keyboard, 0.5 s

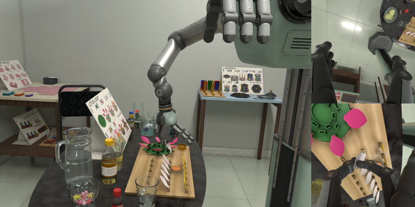R 74 430 1123, 14 99 -1, 93 -13 -34, 0, tips 0 -20 145, 23 101 130, 0 -6 134, -23 103 129. L 106 -19 426, 0 100 0, -13 0 99, 126, tips 0 76 145, 23 -74 147, 0 -74 147, -23 -74 147. Base. Camera 530, 1 22 98, 100 -3 0

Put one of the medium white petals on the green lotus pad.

R> d3 r1 w35 i5 e45 j3
